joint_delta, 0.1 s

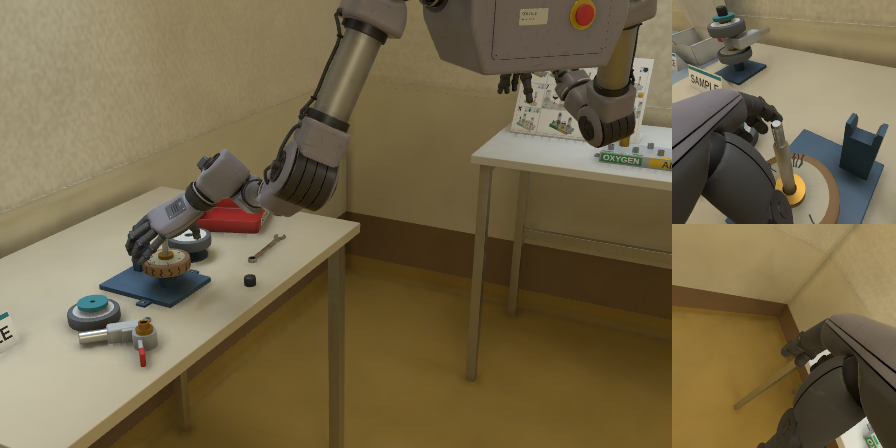R joints 15 17 115 15 -92 7, 522 -339 325, 0 0 -100, 100 0 0, 96, tips 15 -12 123, 26 105 124, 5 106 125, -16 106 122, -40 102 103. L joints -13 27 85 -20 -59 125, 386 567 108, 46 7 -89, 14 -99 0, 96, tips 15 22 118, 27 -115 119, 5 -117 119, -17 -116 116, -42 -111 97. Torso joints 653. Base. Camera -1124 726 737, 88 -31 -37, -34 -94 0

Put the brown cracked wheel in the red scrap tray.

R500500500501500500500 L515481446473540515500t500500500i500500500m500500500r500500499l500500500 B500500500
